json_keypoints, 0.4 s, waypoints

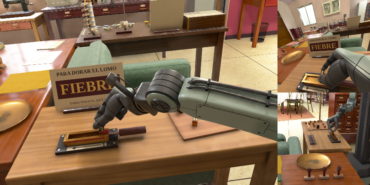R 493 484 854, 14 71 -69, 98 -19 -1, 6, tips 20 38 148, 21 71 150, 9 53 76, -13 51 67. Camera -24 452 1213, 86 -15 -49, -21 -98 -7
{"arm": {"points": [476.9, 399.8, 937.6, 480.7, 487.0, 854.3, 505.9, 482.0, 854.2], "thumb": [19.7, 37.5, 148.1], "index": [21.4, 71.0, 150.0], "middle": [8.5, 53.4, 76.3], "ring": [-13.5, 51.0, 67.2]}}

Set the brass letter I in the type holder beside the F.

{"arm": {"points": [474.4, 406.6, 934.3, 480.2, 493.4, 851.0, 499.9, 489.7, 850.9], "thumb": [20.7, 46.5, 145.5], "index": [22.6, 61.5, 147.1], "middle": [8.5, 53.0, 76.6], "ring": [-13.5, 50.8, 67.7]}}
